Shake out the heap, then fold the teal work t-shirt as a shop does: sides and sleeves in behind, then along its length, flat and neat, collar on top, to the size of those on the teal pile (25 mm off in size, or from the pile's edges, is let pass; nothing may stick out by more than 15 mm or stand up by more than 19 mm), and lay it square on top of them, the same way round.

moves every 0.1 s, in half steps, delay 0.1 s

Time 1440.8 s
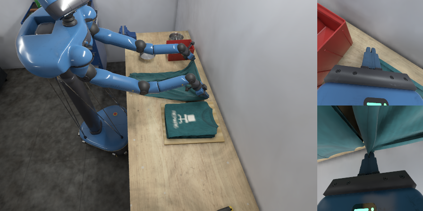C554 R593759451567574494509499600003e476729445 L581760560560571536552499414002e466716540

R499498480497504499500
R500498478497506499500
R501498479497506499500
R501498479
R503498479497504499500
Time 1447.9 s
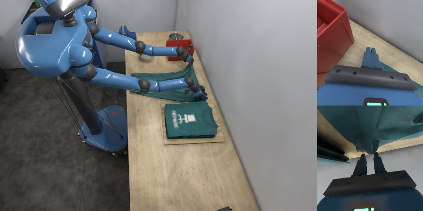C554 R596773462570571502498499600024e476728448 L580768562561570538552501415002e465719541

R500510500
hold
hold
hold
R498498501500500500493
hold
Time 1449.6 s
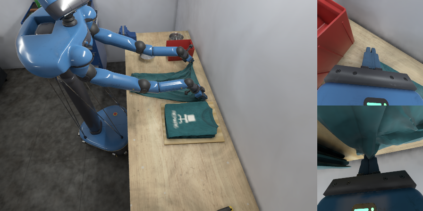C554 R596775462571571502498500600002e476727448 L580768562561570538552501415002e465719541

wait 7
R497496499
R497492499
R499488498
R500488500
R497488499
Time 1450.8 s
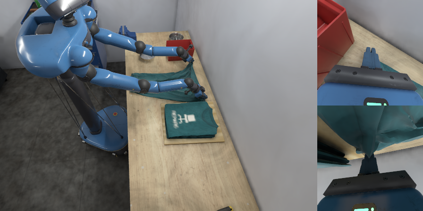C554 R596774462571571502498500600002e476728448 L580768562561570538552501415002e465719541

R497488499
R499488498
R499488498
R499488498
R498488496
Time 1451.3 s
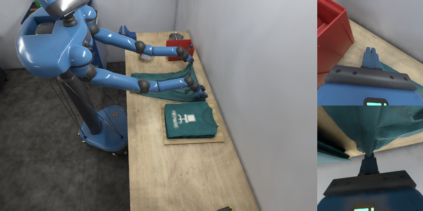C554 R596770462571571502498500600002e475729448 L580768562561570538552501415002e465719541

R499486498
R499488498
R498490496
R498488496
R498488496500502500500
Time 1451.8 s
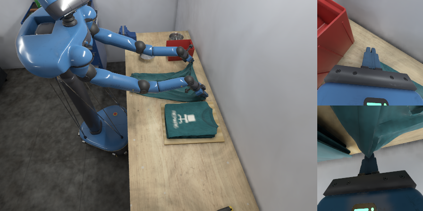C554 R596768461571571502498500600002e475729447 L580768562561570538552501415002e465719541

R498488496
R498488496
R499488494500502500500
R499490494
R499490494
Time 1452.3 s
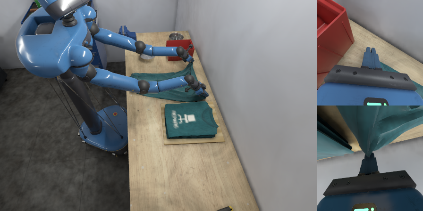C554 R595765460571571501499500600002e475729447 L580768562561570538552501415002e465719541

R498490492500502500500
R498490492
R499490494
R499492494500502500500
R498492492
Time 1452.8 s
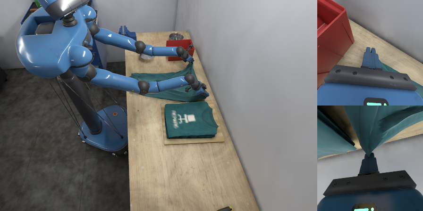C554 R595762457571571500501500600002e475730446 L580768562561570538552501415002e465719541

R499492489500502500500
R499492489500502500500
R499492489
R499494489500502500500
R499496489
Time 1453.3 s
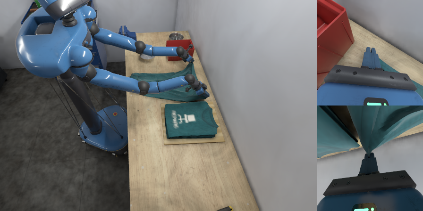C554 R595760455571571498502500600002e475730445 L580768562561570538552501415002e465719541

R501496488500502500500
R501496488500502500500
R501496488500502500500
R499496489500502500500
R499496489
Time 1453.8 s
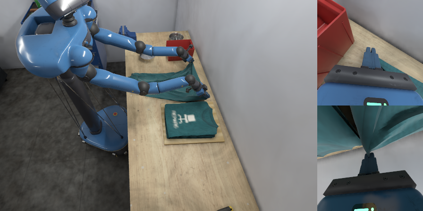C554 R595759452571571497504500600002e475730444 L580768562561570538552501415002e465719541

R499498494
hold
hold
hold
hold
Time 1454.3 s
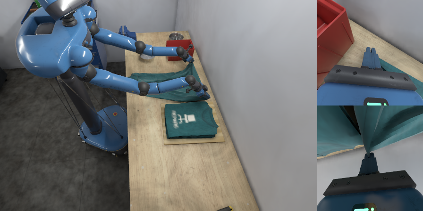C554 R595759451571571497505500600002e475730443 L580768562561570538552501415002e465719541

hold
hold
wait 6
R489490501499504498500 L492480497500502500500
R477480502499506498500 L485460496497504499500
R464470504499508498500 L472442493495506498500
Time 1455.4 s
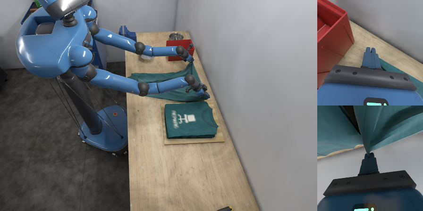C554 R594758451571570496507500600002e475731444 L579765562561570537551501414002e464721541

R458458505499510498500 L463428493496508497500
R453452503499512498500 L456422492496510495500
R449446500499510498500 L455422491495508494500
R446440499499504494500 L454424491496506491500
R446434499497498490500 L450424493497502488500
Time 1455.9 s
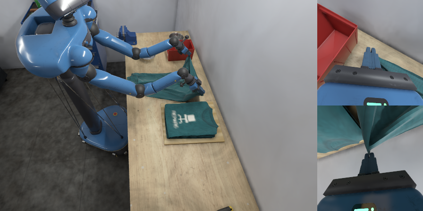C554 R581745452572568489515500599002e469739446 L568745560567568528544494410003e456735542

R445430498497494490500 L446426493497500488500
R444424499499492489500 L446428493497500488500
R445422498499492489500 L446428493496500487500
R445422498498492487500 L446426493497500486500
R447422497498494487500 L448424494497500486500
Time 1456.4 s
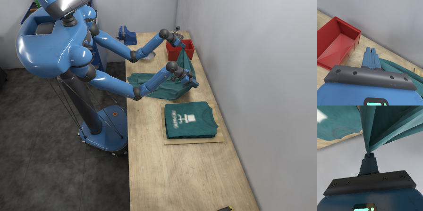C554 R566725451580560493508500600002e463746446 L553725558576560526542486410003e450743542

R450422498499494485500 L450422493497502484500
R451422500499494485500 L453420494496502482500
R450422498499494485500 L454420496496500482500
R452418497499492485500 L452418497497500484500
R454418498499494485500 L454420496497502484500
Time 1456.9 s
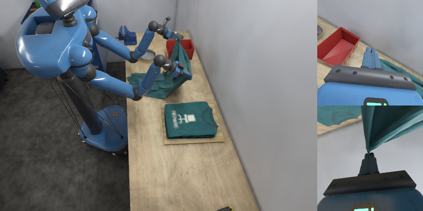C554 R552704451588548498502500600002e463746446 L539703556584548523538477410003e449744542

R454418498498494483500 L456418497496504482500
R454418498500494482500 L456418497498504481500
R454416498500494482500 L456416497499504480500
R456416497502494481500 L456414497502504481500
R456414497501494479500 L456416497502504481500
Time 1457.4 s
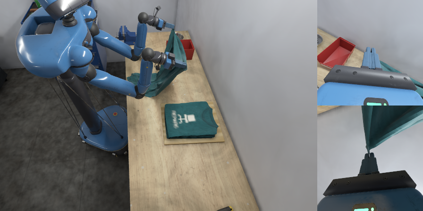C554 R539681450594533503496500600002e467741446 L527681555592533519530470409003e453740543

R458414496501494479500 L458416496501504479500
R459416498502494481500 L461414497501506479500
R457414499502496481500 L461412497501506479500
R459414498501496479500 L459414498502504481500
R462414499501494479500 L459416498502504481500
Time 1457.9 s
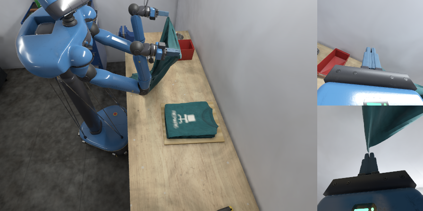C554 R526655450599512509491500600002e476728445 L514655554598513515519467408003e461727545

R468430498501494484500 L468430498501504484500
R477450498501496488500 L477448498501504488500
R488472499 L488470499501502493500
R496490500
hold
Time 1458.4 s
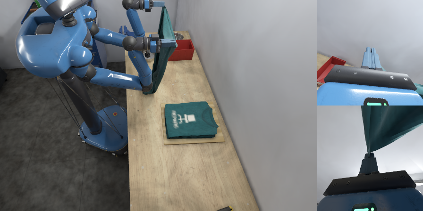C554 R521644449599503512488500599002e480720444 L509643553599504513513466407003e464719547

hold
hold
hold
hold
hold
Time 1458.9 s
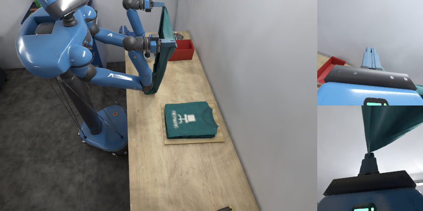C554 R521644449599503512488500599002e480720444 L509643553599504513513466407003e464720547

B498500500
B492500500
B482500500
B472500499
B463500499
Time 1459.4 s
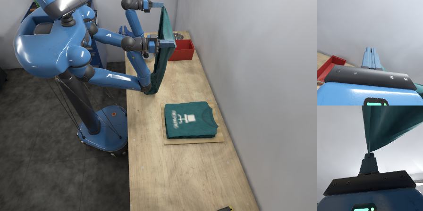C554 R518645449599504512488500599002e476720444 L506644553599505513514466407003e460720546

B455500499
B448500499
B443500499
B439501499
B435501499
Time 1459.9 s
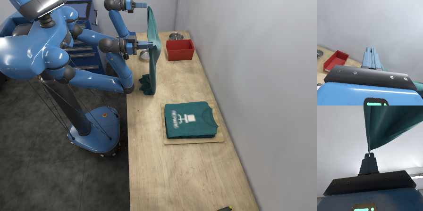C554 R489644444599504511489500599002e451720439 L477644548599504512513466407003e435720542

B433500499
B433500499
B434500499
B437500499
B441500499
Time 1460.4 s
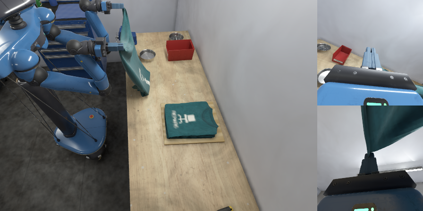C554 R451644438599503511489500599002e414720434 L440643542599504512513466407003e399720537

B447500499
B454500499
B462500500
B470501500
B479500500
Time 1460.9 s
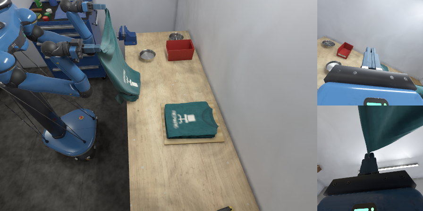C554 R425644434599503511489500599002e387720430 L414643538599504512512466407003e372720532

B489500499
R507502501
hold
hold
hold
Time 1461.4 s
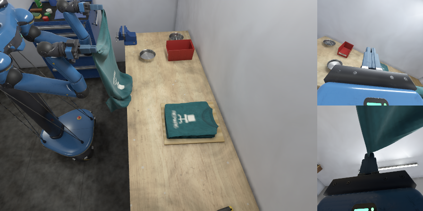C554 R422644433599504511489500599002e381720429 L412644537599504512512466407003e366720531

hold
hold
hold
hold
hold
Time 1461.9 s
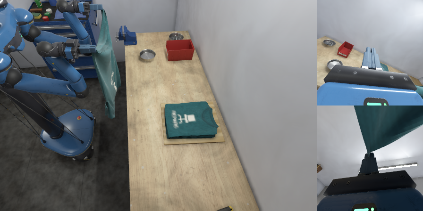C554 R422644433599503511489500599002e381720429 L411643537599504512512466407003e366720531

hold
hold
hold
hold
hold
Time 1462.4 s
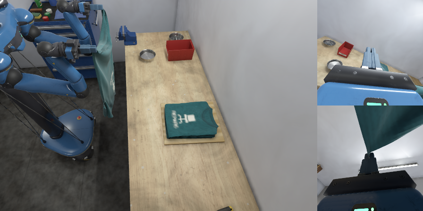C554 R422644433599503511489500599002e381720429 L411643538599504512512466407003e366720532

hold
hold
hold
hold
hold
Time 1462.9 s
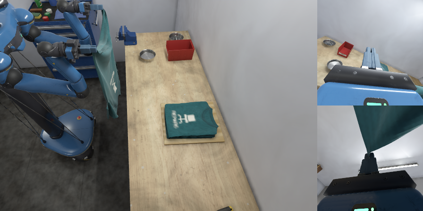C554 R422644433599504511489500599002e381720429 L411643538599504512512466407003e366720532

hold
hold
hold
hold
hold
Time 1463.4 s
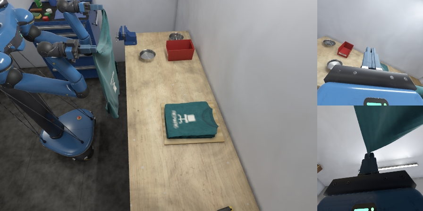C554 R422644433599504511489500599002e381720429 L411643538599504512512466407003e366720532

hold
hold
hold
hold
hold
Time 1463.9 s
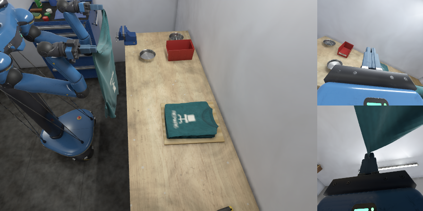C554 R422644433599504511489500599002e381720429 L411643538599504512512466407003e366720532

hold
hold
hold
hold
hold
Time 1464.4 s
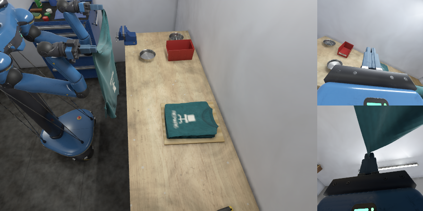C554 R422644433599504511489500599002e381720429 L411643538599504512512466407003e366720532

hold
hold
hold
hold
hold
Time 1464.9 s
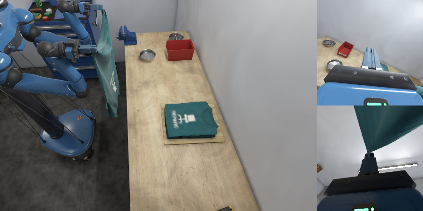C554 R422644433599504511489500599002e381720429 L411643538599504512512466407003e366720532

hold
hold
hold
hold
hold
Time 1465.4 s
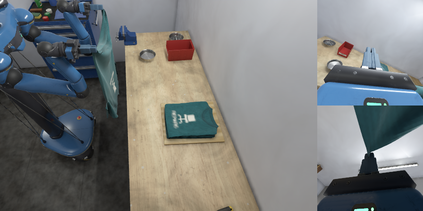C554 R422644433599504511489500599002e381720429 L411643538599504512512466407003e366720532

hold
hold
hold
hold
hold
